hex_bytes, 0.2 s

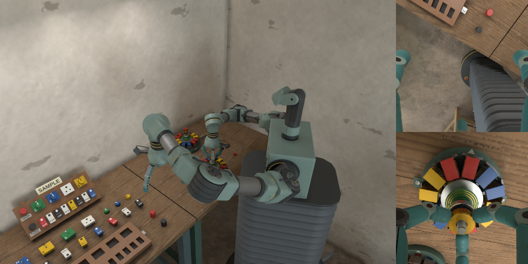R 58 1048 1328, 0 100 0, -87 0 -49, 30, tips 0 -24 132, 20 11 132, -19 12 132. L -152 779 872, 0 100 0, -29 0 96, 142, tips 0 82 147, 71 -41 147, -71 -41 147. Base. Camera 1159, -1 55 84, 100 2 0

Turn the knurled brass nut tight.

8048027FA7FA80438EC098007D87FB81E8188057E381C803800800800800800800000800800800800800800800800800800800800
